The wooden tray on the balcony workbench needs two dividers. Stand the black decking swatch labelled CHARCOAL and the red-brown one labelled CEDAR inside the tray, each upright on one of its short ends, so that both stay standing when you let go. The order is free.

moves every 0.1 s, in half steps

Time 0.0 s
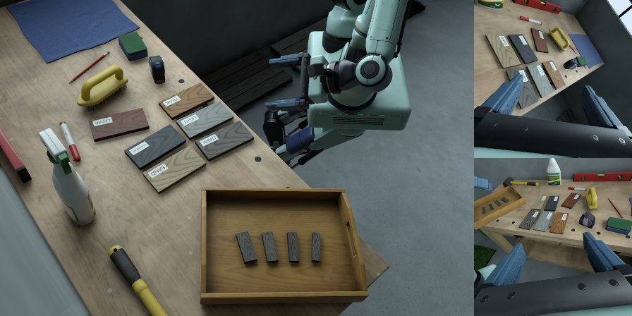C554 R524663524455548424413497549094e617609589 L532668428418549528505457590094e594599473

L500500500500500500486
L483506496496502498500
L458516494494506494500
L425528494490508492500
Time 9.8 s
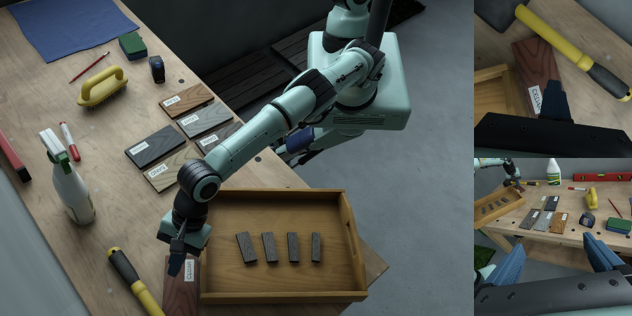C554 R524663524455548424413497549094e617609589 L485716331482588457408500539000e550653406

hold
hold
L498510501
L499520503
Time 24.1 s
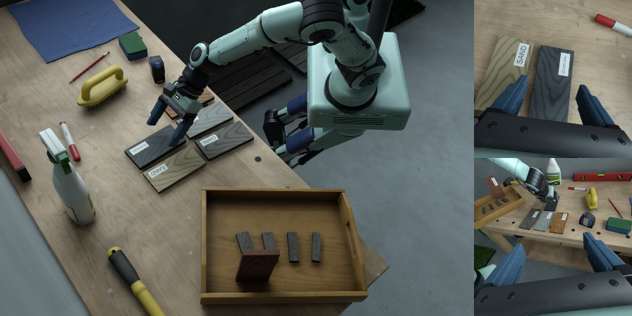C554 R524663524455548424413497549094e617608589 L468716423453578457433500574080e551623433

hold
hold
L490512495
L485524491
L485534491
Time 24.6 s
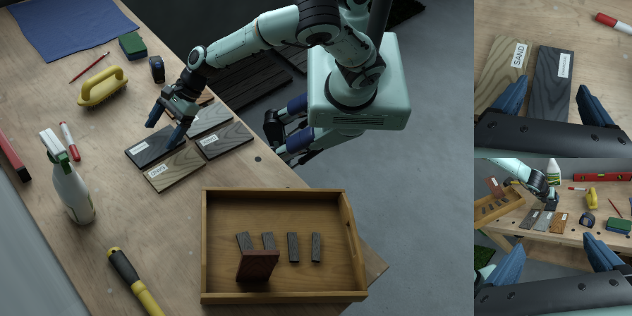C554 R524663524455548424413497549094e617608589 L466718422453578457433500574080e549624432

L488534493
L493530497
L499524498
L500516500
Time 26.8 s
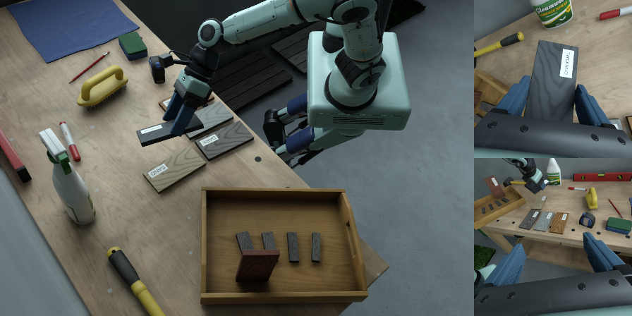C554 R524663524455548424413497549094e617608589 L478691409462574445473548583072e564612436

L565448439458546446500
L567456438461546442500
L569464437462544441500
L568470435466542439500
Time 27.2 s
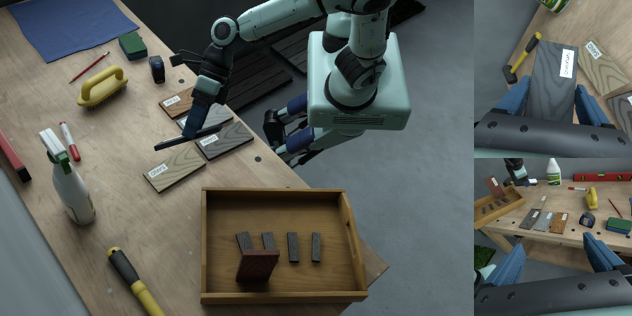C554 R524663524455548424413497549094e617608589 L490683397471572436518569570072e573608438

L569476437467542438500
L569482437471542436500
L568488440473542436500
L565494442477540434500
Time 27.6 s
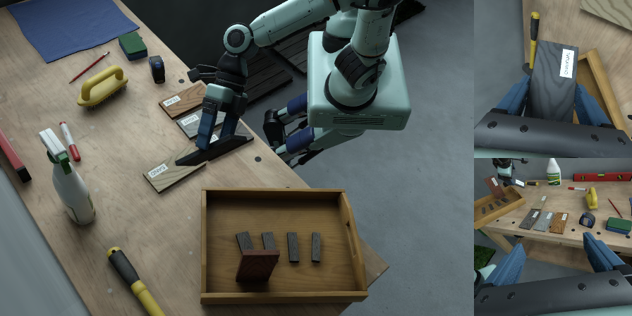C554 R524663524455548424413497549094e617608589 L503680386482569430561564546072e578606440

L561500447479540430500
L556504450481538429500
L552510455483538430500
L548516460487534432500
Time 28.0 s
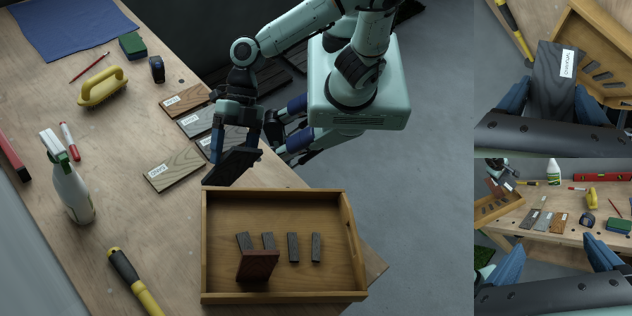C554 R524663524455548424413497549094e617608589 L513681377494566425592533521072e579606440

L539520468492530439500
L530524473494526447500
L523532480497518462500
L517536486499512477500
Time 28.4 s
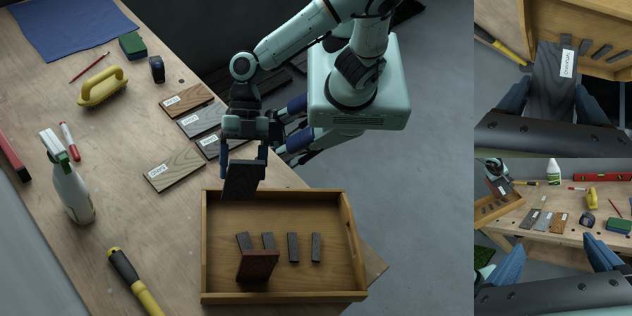C554 R524663524455548424413497549094e617608589 L518686372503563423600503506072e576607437

L510526494500504488500
L503512498500502496500
hold
hold
hold
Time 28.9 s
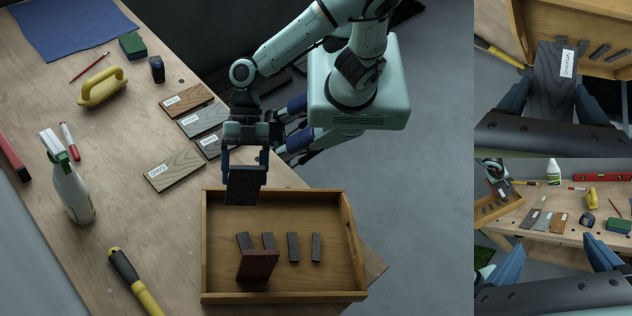C554 R524663524455548424413497549094e617608589 L519689371504563423600500505072e575608436

L500522500
L500544500
L500560500
L500556500
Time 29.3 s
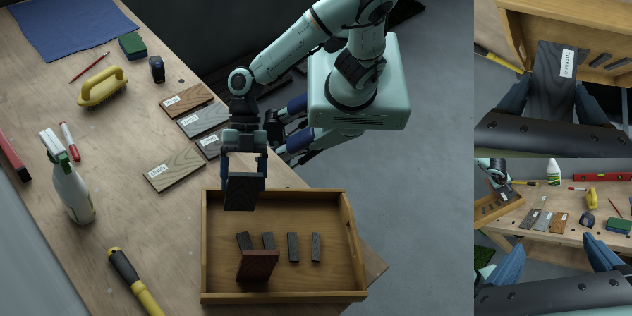C554 R524663524455548424413497549094e617608589 L519697371504563423600500505072e572610434

L500548500
L501540502
L501530502
L500524500
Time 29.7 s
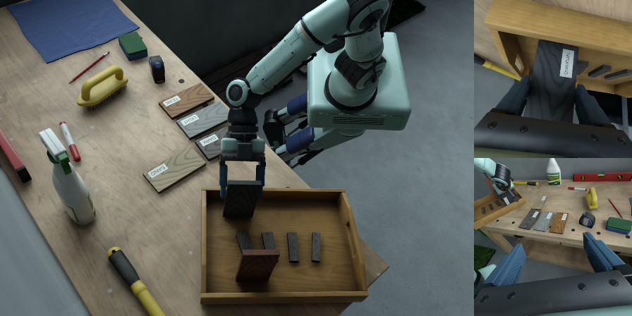C554 R524663524455548424413497549094e617608589 L519704371504563423600500505072e567613432

hold
hold
hold
L500506500501500502522
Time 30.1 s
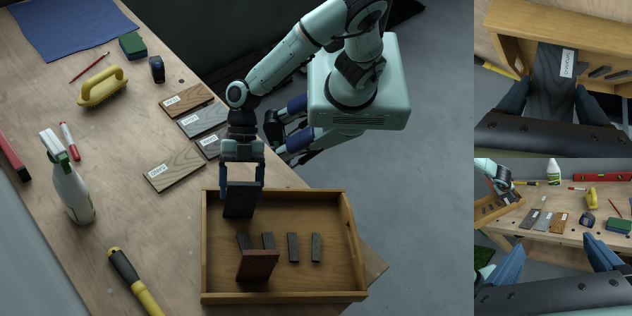C554 R524663524455548424413497549094e617608589 L519704371504563422600499505073e567613431

hold
hold
hold
L500498504
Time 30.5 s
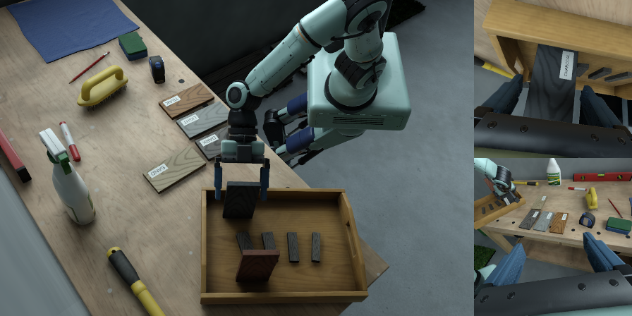C554 R524663524455548424413497549094e617608589 L519705371504563423600500505094e566614431

L499488524
L497476547
L495460570
L496448579
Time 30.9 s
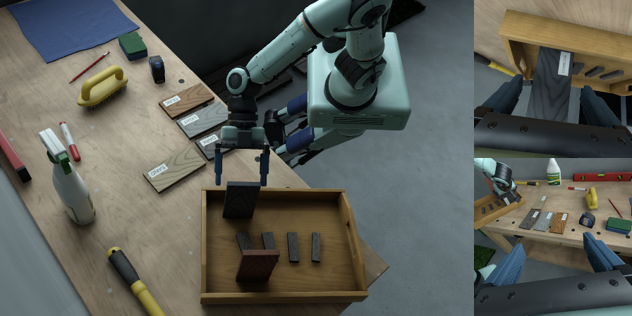C554 R524663524455548424413497549094e617608589 L519700380503563423600500504094e569611434

L496442579
L499442572
L498444563
L499448553
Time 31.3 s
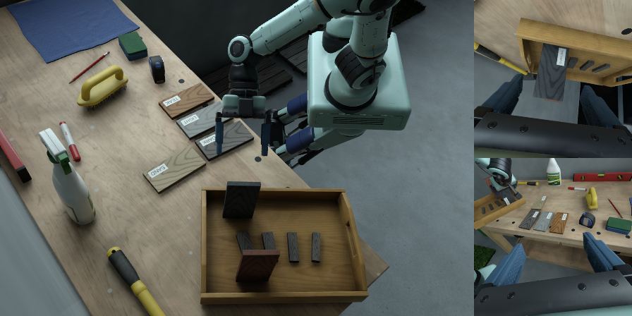C554 R524663524455548424413497549094e617608589 L518689393503563423600500504094e575607439

L497466533
L500484514
hold
hold
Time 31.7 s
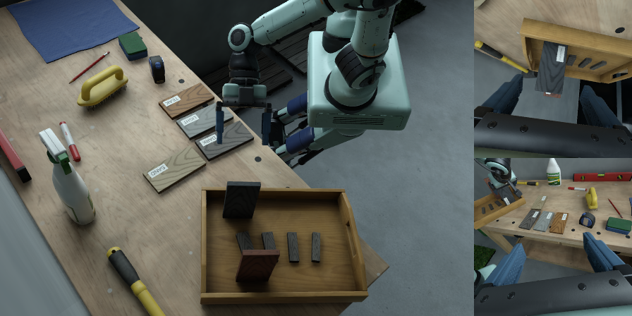C554 R524663524455548424413497549094e617608589 L518686396503563423600500505094e577606440

hold
hold
hold
hold
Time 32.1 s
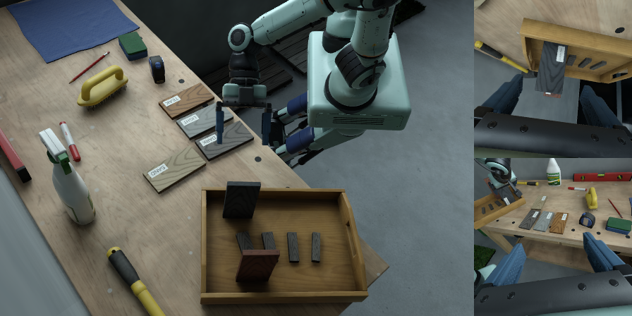C554 R524663524455548424413497549094e617608589 L518686396503563423600500505094e577606440

hold
hold
hold
hold
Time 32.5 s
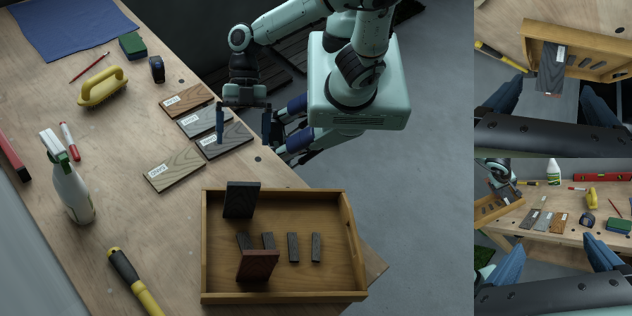C554 R524663524455548424413497549094e617608589 L518686396503563423600500505094e577606440

done
